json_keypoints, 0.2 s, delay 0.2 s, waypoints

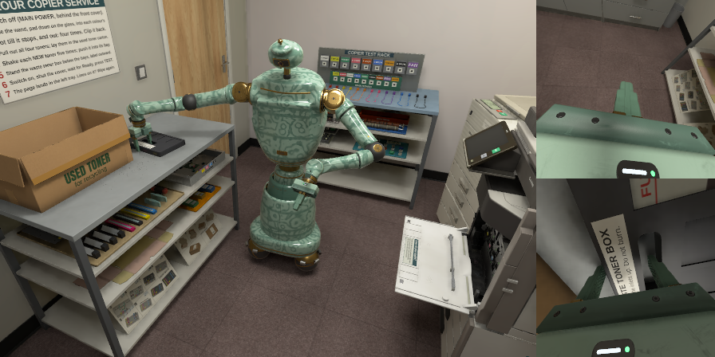R 371 -718 867, -1 0 -100, -98 20 1, 74. L 531 185 784, 78 -20 -60, -24 -97 0, 0. Base. Camera 1696 472 1629, -81 -29 -50, -34 94 0
{"right": {"points": [372.4, -717.9, 986.9, 417.6, -727.2, 866.5, 325.4, -708.7, 867.2]}, "left": {"points": [438.0, 209.0, 855.3, 529.0, 175.7, 783.9, 533.9, 195.1, 783.9]}, "base": [0.0, 0.0, 0.000]}

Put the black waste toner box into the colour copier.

{"right": {"points": [372.5, -717.2, 987.9, 392.2, -721.9, 867.7, 350.5, -714.0, 868.1]}, "left": {"points": [438.1, 208.3, 854.9, 529.6, 175.1, 784.0, 534.4, 194.6, 784.0]}, "base": [0.4, -0.8, 0.000]}
